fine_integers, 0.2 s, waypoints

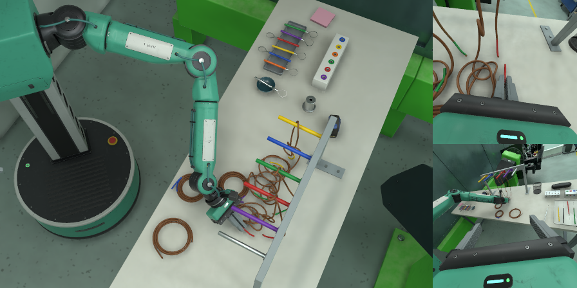R 549 -28 1291, 20 88 -44, 93 -31 -20, 110. L 700 583 870, 64 41 -66, 55 -84 1, 4. Camera 1164 370 2454, -44 13 -89, 31 95 -1
54922,-2770,129129,-18345,-11594,-9628,11000,70034,58279,87041,-25554,-7628,-11683,434

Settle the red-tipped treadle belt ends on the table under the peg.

54922,-2788,129121,-18334,-11588,-9641,11000,70100,58283,86537,-25541,-7626,-11702,0
